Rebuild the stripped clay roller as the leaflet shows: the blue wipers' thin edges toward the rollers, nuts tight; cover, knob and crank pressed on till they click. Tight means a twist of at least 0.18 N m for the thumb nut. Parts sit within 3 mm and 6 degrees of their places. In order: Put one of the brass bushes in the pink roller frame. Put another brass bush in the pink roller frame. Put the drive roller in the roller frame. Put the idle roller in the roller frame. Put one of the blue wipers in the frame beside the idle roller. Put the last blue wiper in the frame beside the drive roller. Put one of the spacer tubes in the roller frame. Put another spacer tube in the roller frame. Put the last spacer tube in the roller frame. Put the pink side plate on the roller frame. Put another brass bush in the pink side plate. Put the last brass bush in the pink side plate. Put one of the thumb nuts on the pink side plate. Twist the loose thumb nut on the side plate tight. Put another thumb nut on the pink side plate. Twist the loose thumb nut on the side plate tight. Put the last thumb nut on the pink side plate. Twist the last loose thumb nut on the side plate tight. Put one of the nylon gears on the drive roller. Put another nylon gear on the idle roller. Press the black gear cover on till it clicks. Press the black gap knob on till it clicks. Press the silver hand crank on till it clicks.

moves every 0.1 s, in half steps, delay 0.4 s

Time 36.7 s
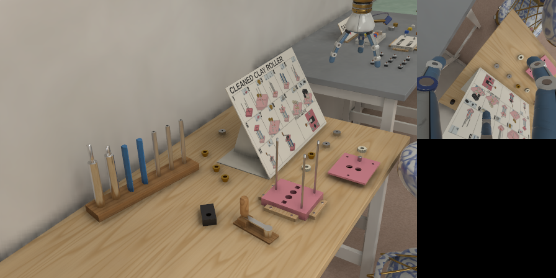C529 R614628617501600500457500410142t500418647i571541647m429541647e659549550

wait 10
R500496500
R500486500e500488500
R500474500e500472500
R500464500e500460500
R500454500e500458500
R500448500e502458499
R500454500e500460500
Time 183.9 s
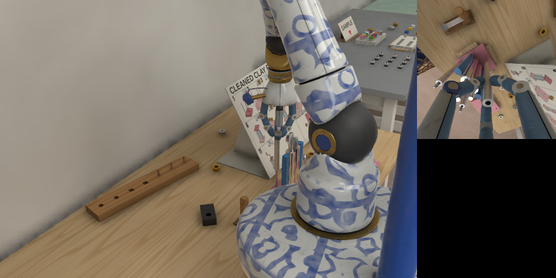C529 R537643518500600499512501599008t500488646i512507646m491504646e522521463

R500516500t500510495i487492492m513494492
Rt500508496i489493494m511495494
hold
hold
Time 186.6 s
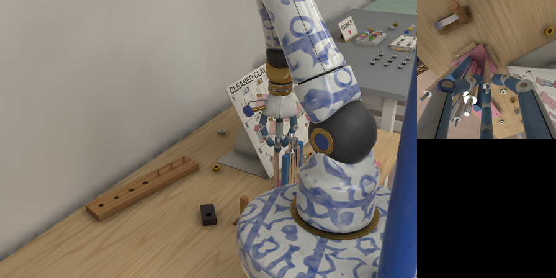C529 R537647518500600500512500599021t500482646i516510646m484509646e522523465

R500470500
R502470499
R500468500t500497500i503501500m497502500
R500466500
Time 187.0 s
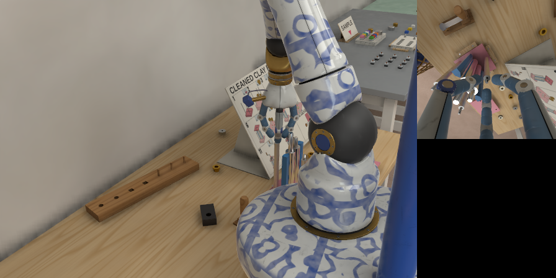C529 R537641517500600500512500599021t500482646i516510646m484509646e523520462

R503464503498498501500t500497500
R512466507t500495500i504502500m496502500
R524468509500496500500t500497500
R536478514500492500500t500494500i505503500m494503500
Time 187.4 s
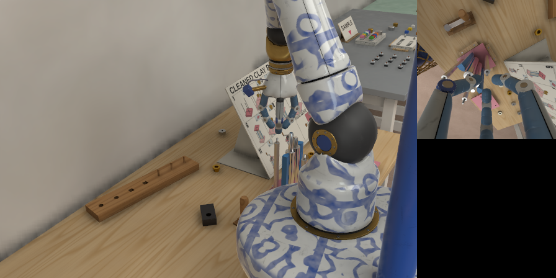C529 R537635517499600500512500599022t500481646i517510646m484510646e525517458

R546490519499490498500t500497500i503502500m497501500
R551502524500490500500t500494500i506504500m494503500
R551512522500490500500t500497500i503502500m497502500
R551520522502490499500t500493500i506504500m494504500
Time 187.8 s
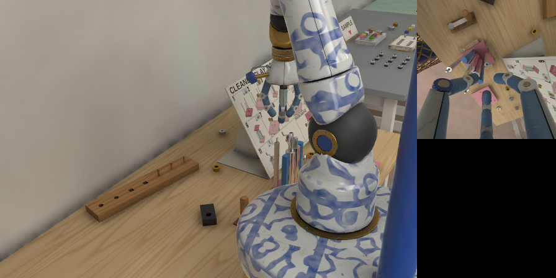C529 R540627519499600500510500599032t500476646i521512646m480512646e528515455

R548526521502490499500t500497500i503501500m497502500
R546530521500488500500t500493500i506504500m494504500
R546534519500490500500t500497500i503502500m497501500
R541538517502490499500t500493500i506504500m493504500
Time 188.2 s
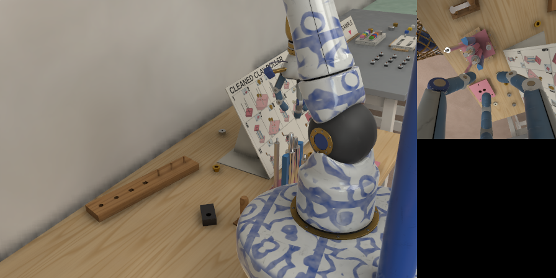C529 R552627524499600499501501600044t500470646i526515646m474515646e531518462

R540538515502490499500t500497500i503501500m497501500
R539540517502490499500t500493500i507504500m493504500
R537542518502490499500t500498500i503501500m498501500
R536544516502490499500t500493500i507504500m494504500
